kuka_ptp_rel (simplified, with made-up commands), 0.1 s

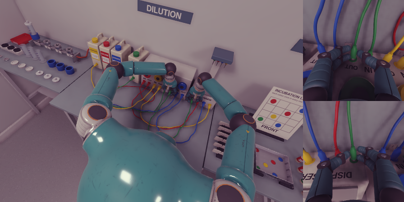R joints 94 25 -72 60 79 -79 -46, 605 -5 54, 18 7 -98, -18 98 3, 15, tips 0 -16 145, 12 17 146, -12 14 146. L joints 84 50 -68 86 77 -77 -26, 583 153 53, 24 -7 -97, -16 98 -11, 13, tips 0 17 145, 12 -14 146, -12 -14 144. Torso joints 471. Base. Camera -114 -54 784, 58 28 -76, 52 -85 8

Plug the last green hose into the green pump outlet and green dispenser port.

R: PTP_REL {A1 -0.49, A2 0.55, A3 -0.11, A4 1.66, A5 -1.03, A6 0.59, A7 1.83}
R: GRIP(15.6)
L: PTP_REL {A1 -0.32, A2 0.14, A3 -0.15, A4 0.66, A5 -0.58, A6 0.37, A7 0.55}
L: GRIP(16.4)
L: SET_thumb({thumb_x 0.0, thumb_y 1.2, thumb_z -0.1})
